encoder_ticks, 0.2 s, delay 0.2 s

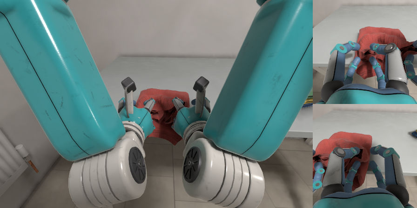R joints 95 4 -136 104 -160 100 113, 476 -83 65, 97 -3 -23, -18 -72 -67, 35, tips 0 -24 123, 24 0 123, 0 24 123, -24 0 123. L joints 96 1 -135 101 -161 96 112, 477 43 62, 97 -5 -24, 13 -72 68, 34, tips 0 24 123, 24 0 123, 0 -24 123, -24 0 123. Torso joints 461. Base. Head 0 32. Camera 166 0 275, 85 0 -53, 0 -100 0
3124,2093,502,3237,227,3181,3337,35,0,-24,123,24,0,123,0,24,123,-24,0,123,3137,2055,510,3201,214,3136,3326,34,0,24,123,24,0,123,0,-24,123,-24,0,123,461,0,0,2048,2047,2412

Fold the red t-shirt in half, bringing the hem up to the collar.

3148,2122,536,3298,254,3146,3325,34,0,-24,123,24,0,123,0,24,124,-24,0,123,3164,2086,544,3264,245,3099,3309,35,0,23,123,24,0,123,0,-24,123,-24,0,123,461,0,0,2048,2047,2412
